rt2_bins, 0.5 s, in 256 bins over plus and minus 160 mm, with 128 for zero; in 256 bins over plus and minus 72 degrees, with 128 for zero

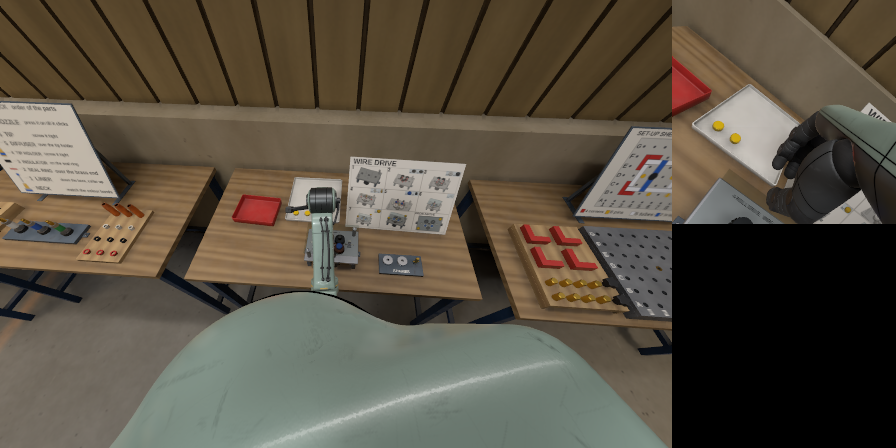R 575 -207 201, 2 0 -100, 89 -46 1, 22, tips 20 36 148, 31 77 150, 8 76 150, -13 49 80. Base. Head -26 56. Camera 94 -32 888, 50 -25 -83, -44 -90 0

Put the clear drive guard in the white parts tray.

0 72 124 119 128 128 124 206 128 128 128 128 128 128 128 128 128 128 128 128 128 128 128 128 128
